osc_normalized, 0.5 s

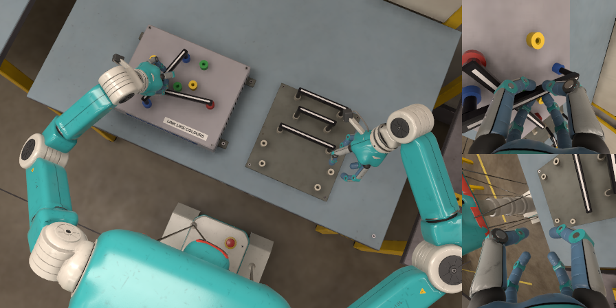R 457 -218 239, -39 30 -87, 26 -87 -41, 45, tips 0 -29 123, 29 0 123, 0 29 123, -28 0 123. L 527 289 111, 51 -20 -84, 79 50 36, 17, tips 0 16 121, 15 0 122, 0 -15 122, -15 0 122. Base. Camera 204 -30 1364, 15 6 -99, 38 -93 1

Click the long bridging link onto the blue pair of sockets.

[0.000, 0.000, 0.000, 0.000, 0.000, 0.000, 0.29, 0.000, 0.000, 0.000, 0.000, 0.000, 0.000, 0.000, 0.000, 0.000, 0.000, 0.000, 0.000, 0.030, -0.169, 0.228, 0.003, 0.002, -0.169, 0.25, 0.000, 0.114, 0.008, 0.137, 0.000, 0.005, 0.000, -0.126, 0.004, -0.128, 0.000, 0.002, 0.000, 0.000, 0.000]
